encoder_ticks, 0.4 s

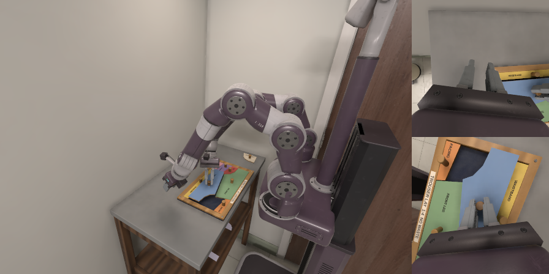R joints -21 29 47 69 39 47 53, 406 57 47, -23 40 -89, 88 48 -1, 17. L joints 16 10 40 104 101 15 54, 491 252 120, 53 -12 -84, -21 -98 0, 27. Torso joints 728. Base. Camera 24 760 691, 45 -78 -44, -86 -51 3
1804,2375,2581,2832,2493,2579,2648,17,2227,2158,2499,3229,3201,2219,2667,27,728,0,0,2048

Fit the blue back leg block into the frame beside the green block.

1804,2377,2583,2832,2496,2576,2646,0,2227,2158,2500,3229,3201,2219,2667,27,728,0,0,2048
